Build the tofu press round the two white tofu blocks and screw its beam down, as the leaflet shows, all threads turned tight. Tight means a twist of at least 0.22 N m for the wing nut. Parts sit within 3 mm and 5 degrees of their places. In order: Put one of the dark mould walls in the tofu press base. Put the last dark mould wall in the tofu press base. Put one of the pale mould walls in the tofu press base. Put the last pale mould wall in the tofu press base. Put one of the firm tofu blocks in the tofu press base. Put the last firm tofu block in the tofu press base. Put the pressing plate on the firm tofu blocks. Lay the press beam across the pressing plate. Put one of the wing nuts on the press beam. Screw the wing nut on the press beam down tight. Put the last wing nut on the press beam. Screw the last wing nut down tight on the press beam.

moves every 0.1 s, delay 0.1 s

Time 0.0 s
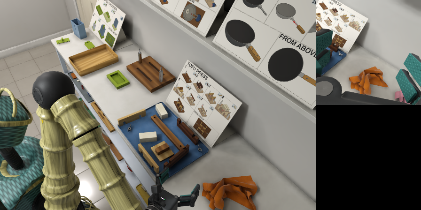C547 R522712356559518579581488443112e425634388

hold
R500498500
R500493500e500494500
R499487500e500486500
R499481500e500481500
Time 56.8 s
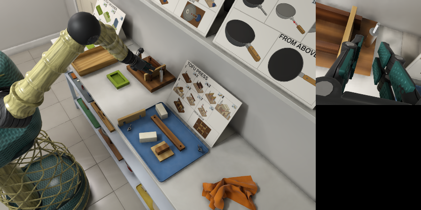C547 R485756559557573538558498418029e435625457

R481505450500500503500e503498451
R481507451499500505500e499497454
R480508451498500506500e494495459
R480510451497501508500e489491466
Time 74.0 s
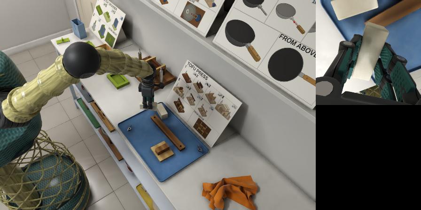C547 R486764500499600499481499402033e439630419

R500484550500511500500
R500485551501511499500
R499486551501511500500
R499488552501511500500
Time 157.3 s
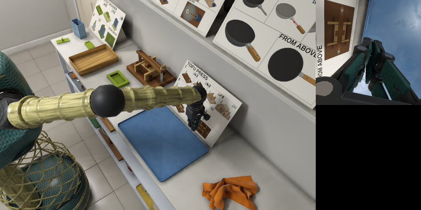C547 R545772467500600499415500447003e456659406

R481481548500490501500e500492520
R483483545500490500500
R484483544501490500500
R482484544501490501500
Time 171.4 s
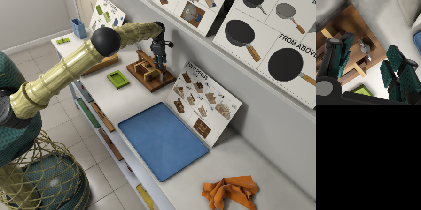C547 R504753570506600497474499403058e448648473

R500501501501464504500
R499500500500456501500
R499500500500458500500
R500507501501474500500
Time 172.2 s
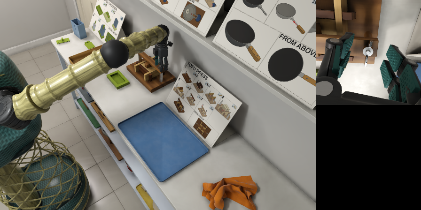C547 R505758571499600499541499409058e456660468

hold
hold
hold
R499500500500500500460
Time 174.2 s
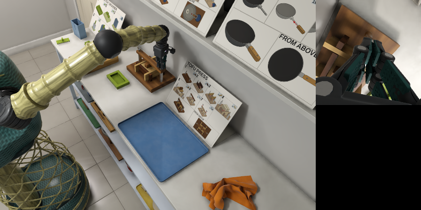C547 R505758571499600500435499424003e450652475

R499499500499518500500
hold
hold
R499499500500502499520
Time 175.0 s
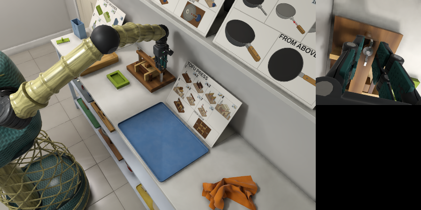C547 R504758571500600499419499442026e447649478

R500499499
hold
R500500500
R499500501
R499498501
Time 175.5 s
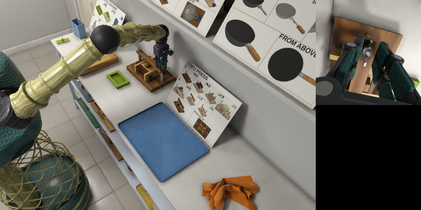C547 R505757570500600499419499442026e447649478

R499485500e500497495
R497472498500500500510e497489491
R489463490
R478461482500500500523
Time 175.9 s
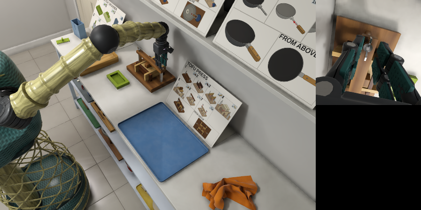C547 R504751570500600499419499442027e446647476

R471467475
R469474472500500501510
R473482476
R478487482
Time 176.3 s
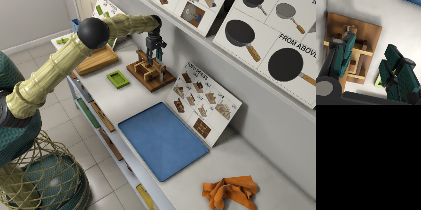C547 R493737560500600500418500442058e440633463

R484491488
R491494491
hold
R499500499499500500503
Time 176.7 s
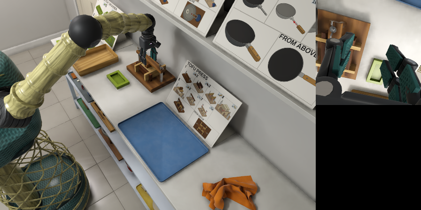C547 R486732554500600500418500442058e436626456

hold
hold
hold
R500500500
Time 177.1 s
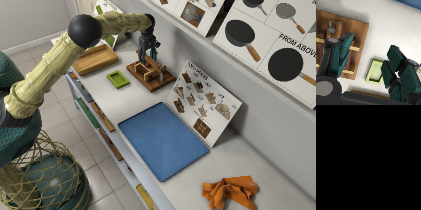C547 R485732554500600499418499442061e436626456

hold
hold
hold
hold
hold
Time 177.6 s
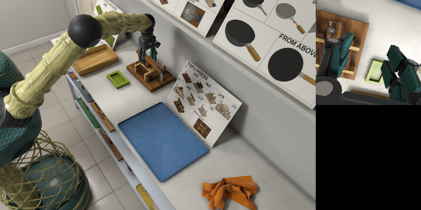C547 R486732554500600499418499442061e436626456

hold
R500500500
hold
hold
R500499500
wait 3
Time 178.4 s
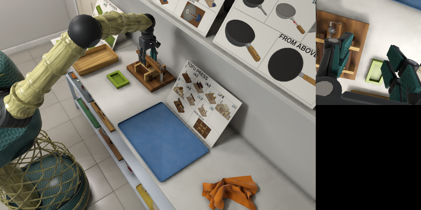C547 R486732554500600499418499442061e436626456

hold
hold
hold
hold
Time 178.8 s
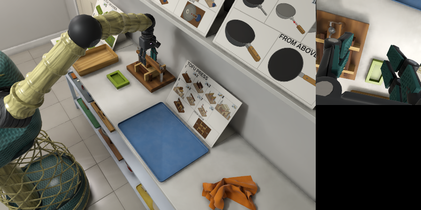C547 R486732554500600499418499442061e436626456

hold
hold
hold
hold
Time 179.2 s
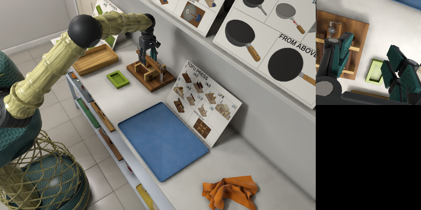C547 R486732554500600499418499442061e436626456

done
